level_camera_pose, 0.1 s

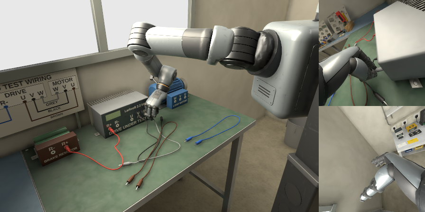R 686 1 1030, -62 39 68, 78 32 54, 96, tips 17 -13 122, 29 106 123, 6 107 125, -18 107 121. L -60 515 896, -12 99 8, 52 -1 86, 3, tips 16 -34 124, 24 -53 125, 6 -54 126, -13 -40 67. Base. Camera 566, -2 46 89, 100 3 0
R672500507438539568578532554096t500500500i500500500m500500500r500500500 L485629474488599508552499586003t500500500i500500500m500500500r500500500 B500500500

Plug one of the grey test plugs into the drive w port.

R672500508 L485629475488599508552499586000t501491497i500506498m500506498
